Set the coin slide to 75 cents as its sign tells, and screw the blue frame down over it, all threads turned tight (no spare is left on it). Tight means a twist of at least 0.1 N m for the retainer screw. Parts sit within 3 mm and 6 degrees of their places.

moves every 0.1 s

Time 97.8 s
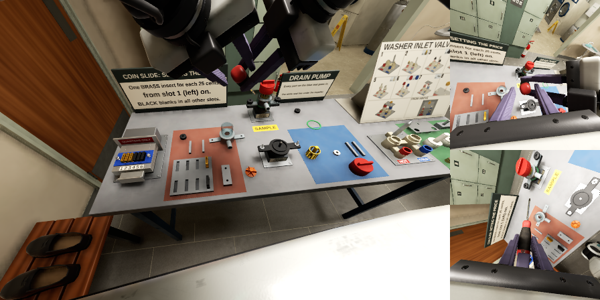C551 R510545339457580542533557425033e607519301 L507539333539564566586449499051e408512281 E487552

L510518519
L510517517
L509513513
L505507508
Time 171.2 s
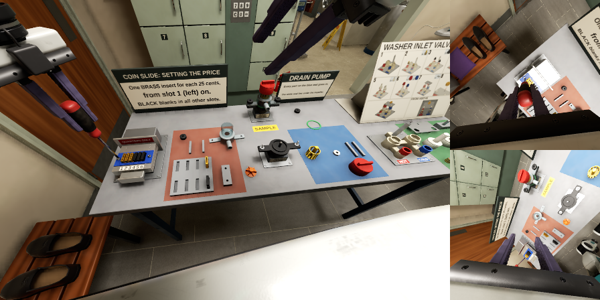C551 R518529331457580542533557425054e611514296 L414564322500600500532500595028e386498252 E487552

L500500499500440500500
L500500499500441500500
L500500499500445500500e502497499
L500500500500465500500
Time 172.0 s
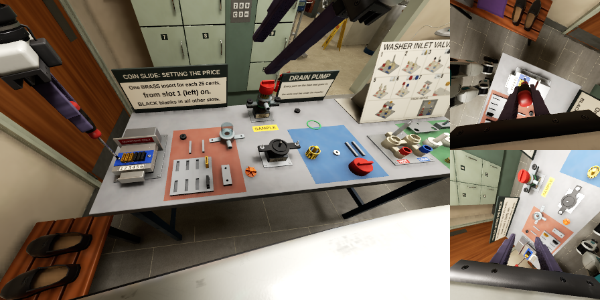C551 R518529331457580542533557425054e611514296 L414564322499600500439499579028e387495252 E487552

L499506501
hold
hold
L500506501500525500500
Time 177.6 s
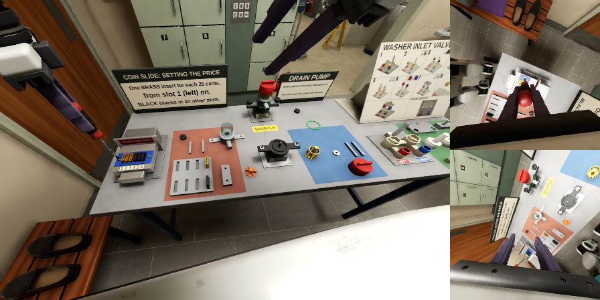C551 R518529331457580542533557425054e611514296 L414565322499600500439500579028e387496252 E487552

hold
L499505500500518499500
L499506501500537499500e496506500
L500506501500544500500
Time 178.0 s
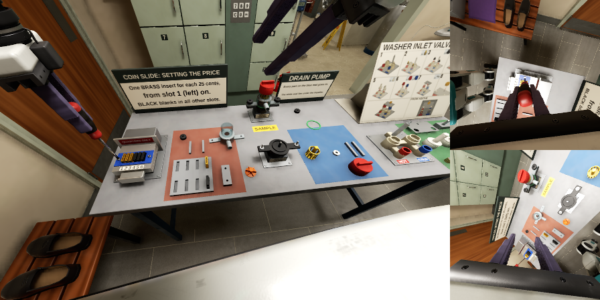C551 R518529331457580542533557425054e611514296 L414565322500600500461500592028e386497253 E487552

L500506501500544500500
L500506501500545499500
L499506501500545499500
L500506500500545499500
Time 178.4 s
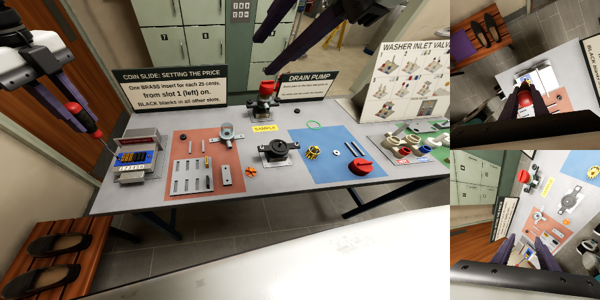C551 R518529331457580542533557425054e611514296 L415565322499600499525501597028e385500254 E487552

L500506500500542499500
L500505501500532499500
L500505501500522499500e498503499
L500505500501517499500e498501498
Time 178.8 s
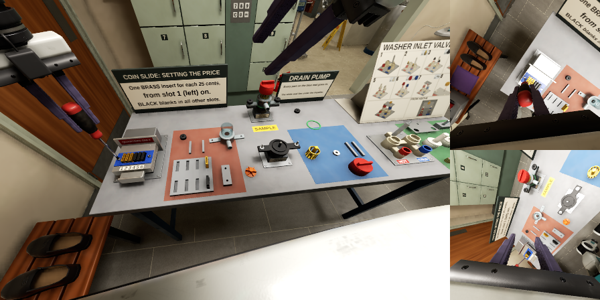C551 R518529331457580542533557425054e611514296 L414565322500600499567501574028e384502254 E487552

L500505500501515500500
L500505501500515500500
L499505501500515499500
L499505501500515499500
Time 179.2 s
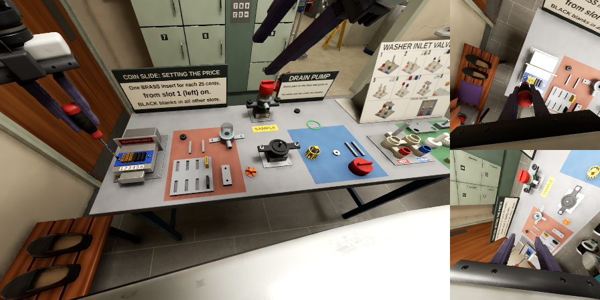C551 R518529331457580542533557425054e611514296 L414565322499600499581501558028e384502254 E487552

L500505501501515499500
L500505501501515500500
L500505501500516500500
L500505501500516499500
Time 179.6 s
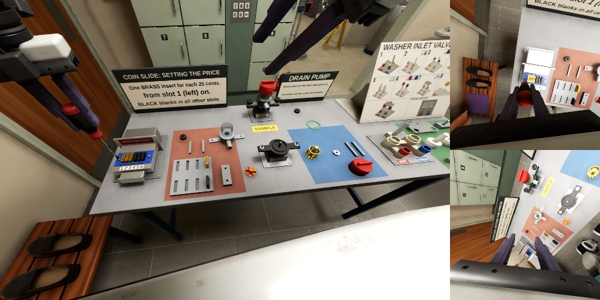C551 R518529331457580542533557425054e611514296 L415565322499600499592501539028e384503255 E487552

L500505501501517499500
L500505500501527499500
L500505501500538499500
L500505501500543499500e497506500
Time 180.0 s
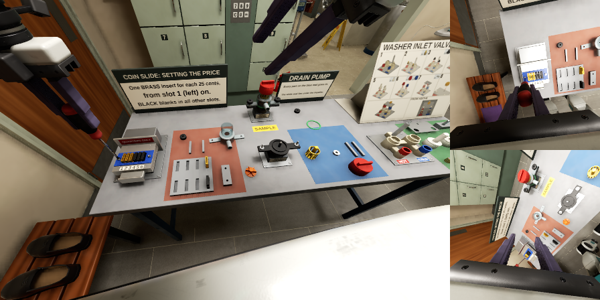C551 R518529331457580542533557425054e611514296 L415565322499600500600501501028e383505255 E487552

L500505501500542499500e497505499
L500505500501533499500e497505499
L500505500501522499500
L500505501500516499500
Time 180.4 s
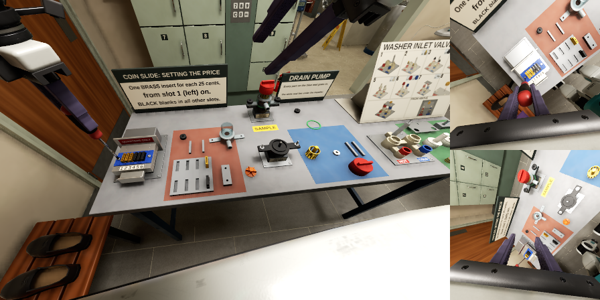C551 R518529331457580542533557425054e611514296 L415565322499600500589501455028e382506255 E487552

L500505501500515499500
L500505501500515499500
L500505501501518499500
L500505500500528499500
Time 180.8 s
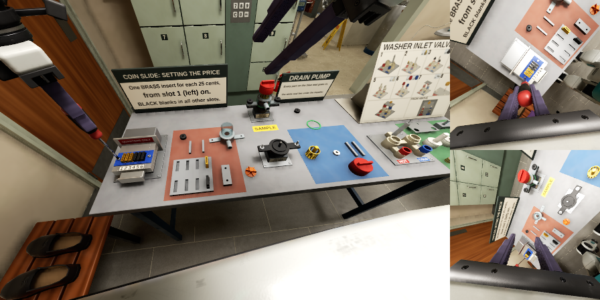C551 R518529331457580542533557425054e611514296 L415565322499600500576500435028e382507255 E487552

L500505501500538499500
L500505501500543499500e497505499
L500505500500544499500e497504498
L500505500500545499500
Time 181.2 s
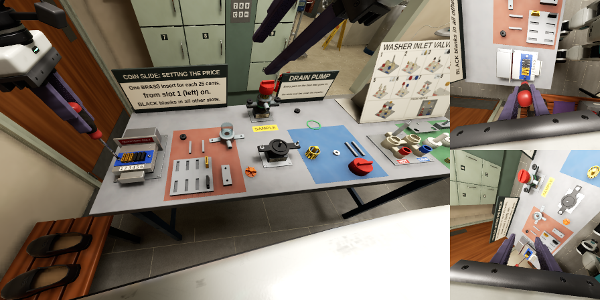C551 R518529331457580542533557425054e611514296 L415565322499600500527500404028e382509256 E487552

L500505500500545499500
L500505500500544499500
L500505500500544499500
L500505501500545499500e498505500
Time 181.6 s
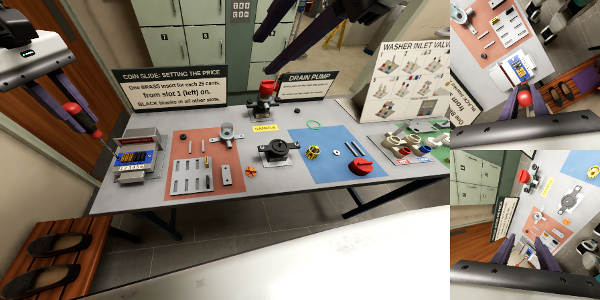C551 R518529331457580542533557425054e611514296 L415565322499600500464500407028e381511256 E487552

L500505501500544499500e498504499
L500505501500534499500
L500505500500523499500
L500505500500518499500
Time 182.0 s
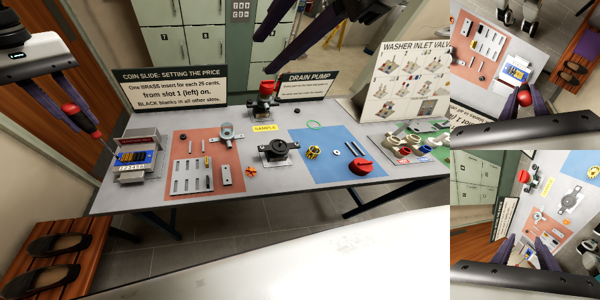C551 R518529331457580542533557425054e611514296 L414565322499600500425499434028e381512256 E487552

L500505500500518499500
L500500501500500500500
hold
hold
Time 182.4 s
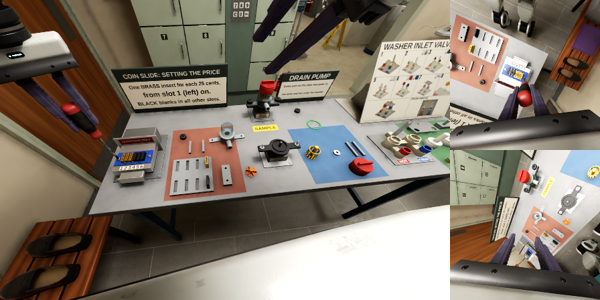C551 R518529330457580542533557425054e611514296 L415565322499600499422499437028e381512257 E487552

hold
hold
L500500500500503500500
L499502499501517499500
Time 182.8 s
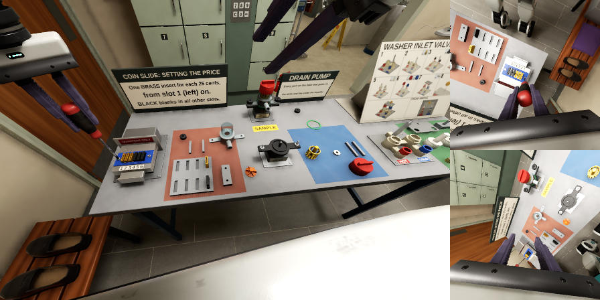C551 R518529330457580542533557425054e611514296 L415565322499600500421499439028e381512257 E487552

L499503499501529499500
L500504500500523500500
L500504500500511500500
L500504500
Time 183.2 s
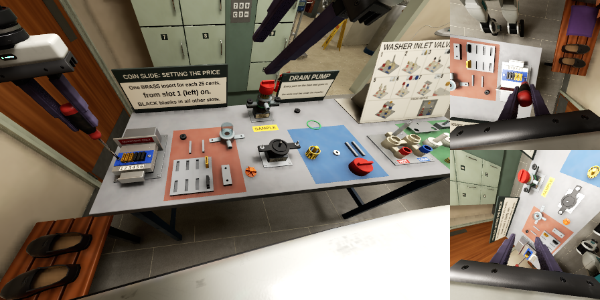C551 R518529330457580542533557425054e611514296 L414565321500600500408500461028e380514256 E487552

hold
L501502500
L501494500
L503485501500500500500
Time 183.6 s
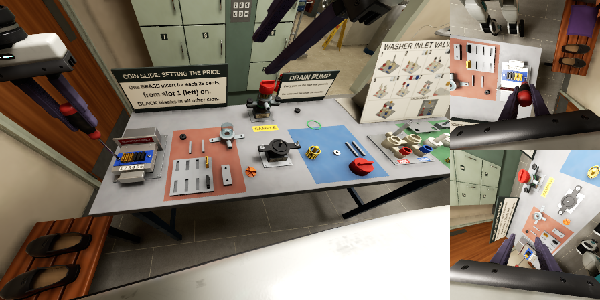C551 R518529330458580542533557425054e611513296 L414564321500600500408500461028e380513256 E487552

L511474502502487498500e506486501
L523466504505471497500e509480501
L531470506506462495500e509482502
L538472509506460492500e510483503
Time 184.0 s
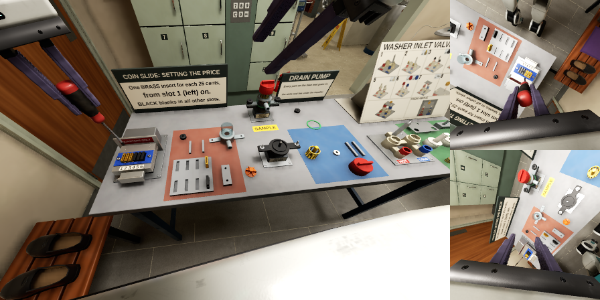C551 R518529330457580542533557425054e611514296 L425551324504600508433509426028e384507257 E487552

L545478509507460490500
L550486510508461488500
L552494511507462486500
L552499511506462484500
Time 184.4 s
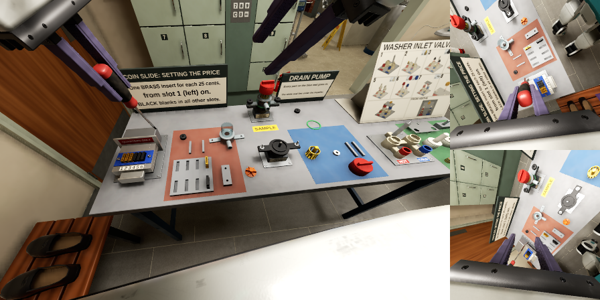C551 R518529330457580542533557425054e611514296 L446546328513596524487525404028e388502259 E487552

L552501511505462482500e510491504
L552501511505463481500
L552501511504464479500
L552501511503464478500
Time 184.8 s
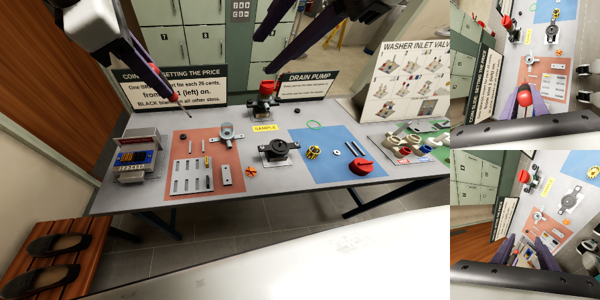C551 R518529330457580542533557425054e611513296 L469546333522589540547526415028e393497261 E487552

L552501511502465476500
L553500511502466475500e522487510
L552499511501467473500e525486510
L552499511500469472500e528488511
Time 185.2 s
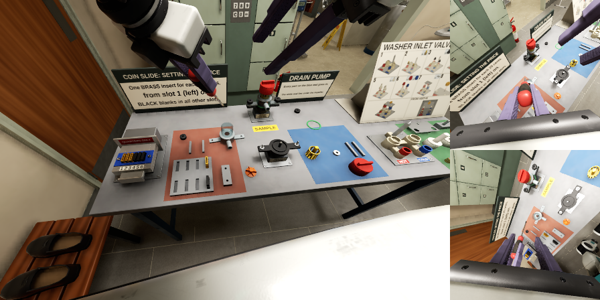C551 R518529330457580542533557425054e611514296 L492546337530578554587501450028e403492266 E487552

L550500511499470471500
R499501501 L546499510497471470500
R497506503 L537499507495472471500
R493513507 L526499506493474473500
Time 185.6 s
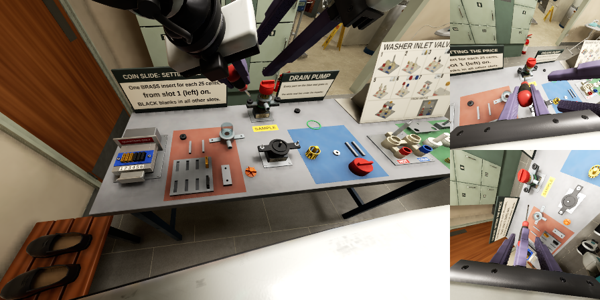C551 R517531332457580542533557425054e610514296 L510546341536568564591461491028e415489271 E487552

R490519510 L513500504495484483500
R488521511
R488522511 L500499500500499498500
R489522511
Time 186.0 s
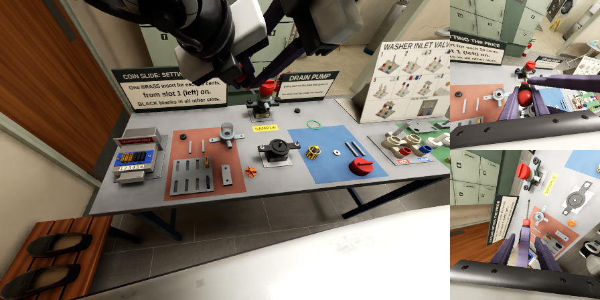C551 R512540336457580542533557425054e609517299 L512546341537566566587450501028e417490273 E487552

R490519509 L500500500500500500500
R493514507500500500460
R496507504500500500460
R499502501500500500460
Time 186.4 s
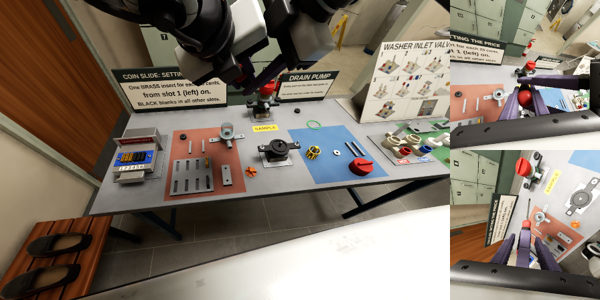C551 R509545339457580542533557425054e607519301 L512546341537566566587451501028e417490273 E487552

hold
R500500500500500500460
R500500500500500500490
R500500500500500500490
R500500500500500500490
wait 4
L500500500500500500525
hold
hold
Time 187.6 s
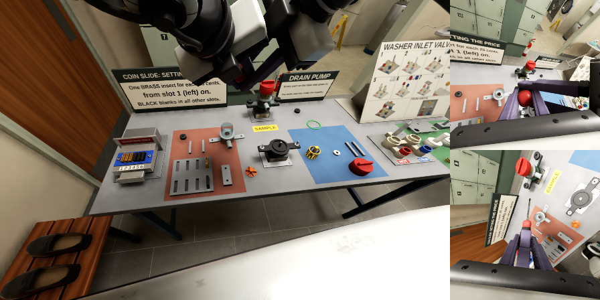C551 R509545339457580542533557425033e607520301 L512546341537566565587451501028e417490273 E487552

hold
hold
hold
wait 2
L497496496
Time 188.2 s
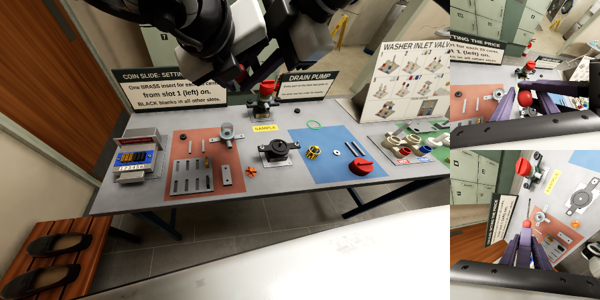C551 R509545339457580542533557425033e607520301 L512546341537566566587451501053e417490273 E487552

L493488488
L489480480e488488483
L486475475
R507501501500499498500 L485472472
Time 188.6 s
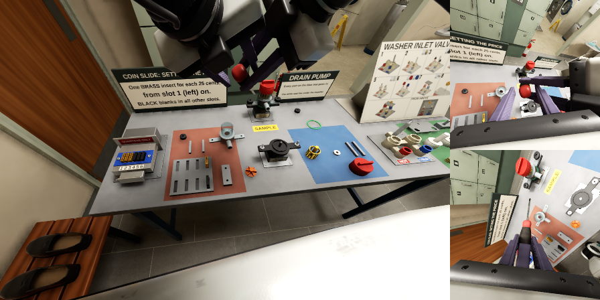C551 R509545339457580542533557425033e607520301 L508538334537566566587451501053e412486266 E487552

R518506503500495495500 L484472472
R531512505500491492500 L486475475
R542516507500488490500 L490480480
R549517509501486488500 L494488487
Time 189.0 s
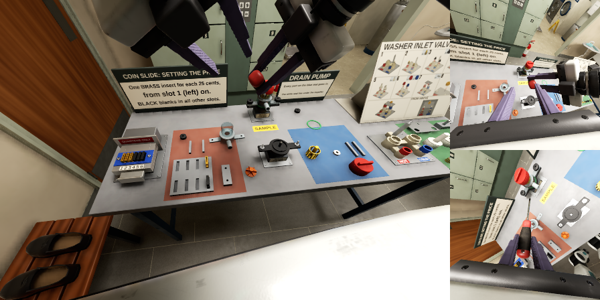C551 R522549341461584537548553430033e613523297 L502527323537566566587451501053e405483258 E487552

R552519510501485487500e520508480 L498495494
R552519510501485486500e518507481
R552518510502485486500e516508482
R552518510503486487500e515508481 L500501501
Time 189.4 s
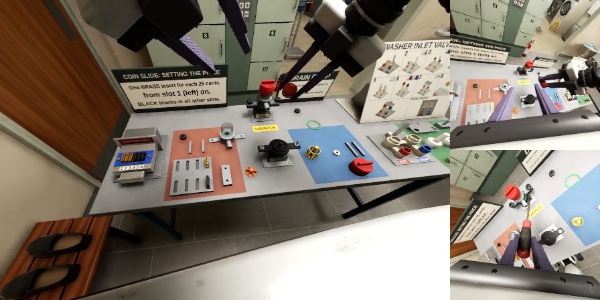C551 R544558345471591531572542444033e622527288 L501526322537566566587451501053e404482257 E487552

R552518511504486487500e514508481
R553518512505487487500e513506480
R552518512505487488500
R552517512506487488500
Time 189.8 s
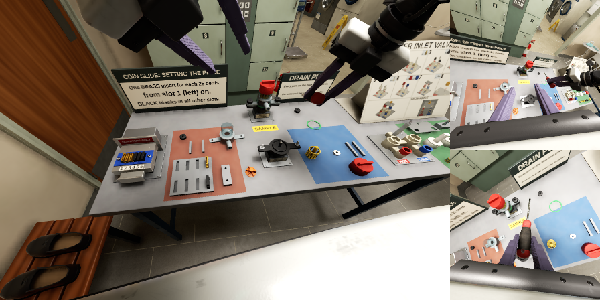C551 R567566350481593532588530463033e628531279 L501526322537566565587451501053e404483257 E487552

R552517512507487488500
R552517512508487489500
R551516513508488490500
R550516513509488491500
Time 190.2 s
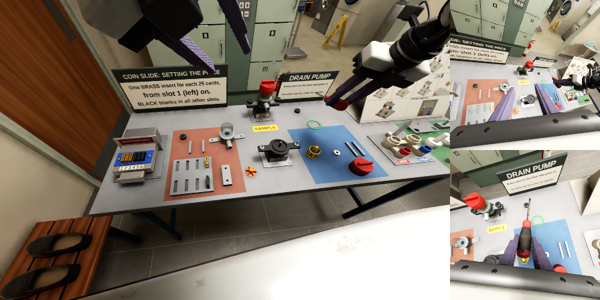C551 R590573356490591539597518483033e633534268 L501526322537566565587451501053e404483257 E487552

R550517513510488492500
R551516513510489492500
R551515513511489493500
R549518513511489493500
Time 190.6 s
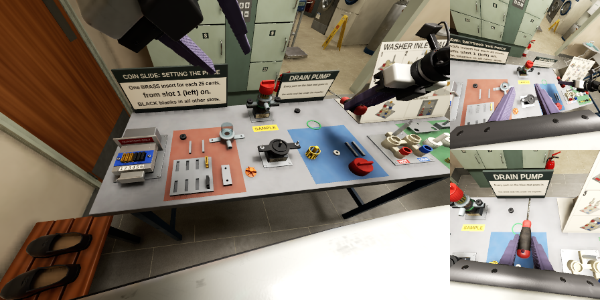C551 R612580362492586551600508502033e636535256 L501526322537566565587451501053e404483257 E487552

R546522512510490493500
R534529510507493495500e502503490
R517539506504496497500e500504497 Le501498498
R504540504
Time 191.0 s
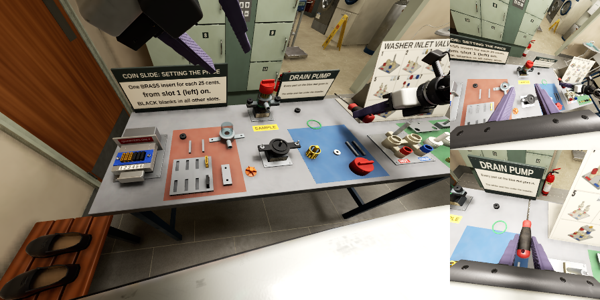C551 R626593366491581558599500514033e637535251 L501526322537566565587451501053e404482257 E487552

R499531504
R499520503
R500508501
R499501500
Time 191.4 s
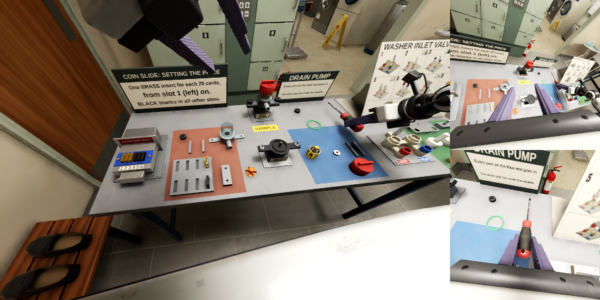C551 R626603367492581559599500514033e637536253 L501526322537566565587451501053e404482256 E487552

hold
hold
hold
R500505501
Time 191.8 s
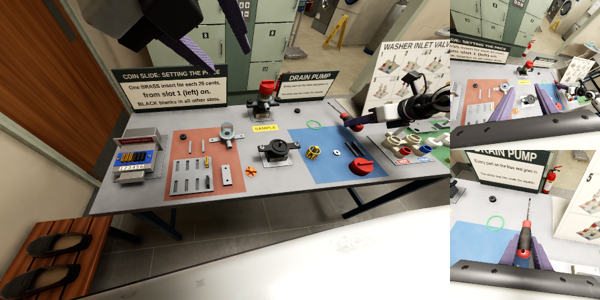C551 R626603367492581559599500514033e637536254 L501526322537566565587451501053e404482256 E487552

R500510502
R500513502
R500513502
R501512502
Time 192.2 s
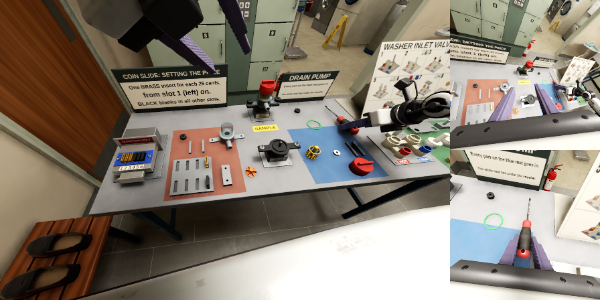C551 R626609368492581559599500514033e636536256 L501526322537566565587451501053e404482256 E487552

R500510501
R500507500
hold
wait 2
R500499500501500500525
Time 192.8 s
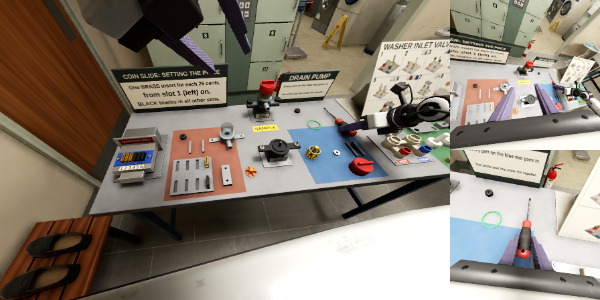C551 R626611368492581559599500514033e636536257 L501526322537566565587451501053e404482256 E487552

hold
hold
hold
hold
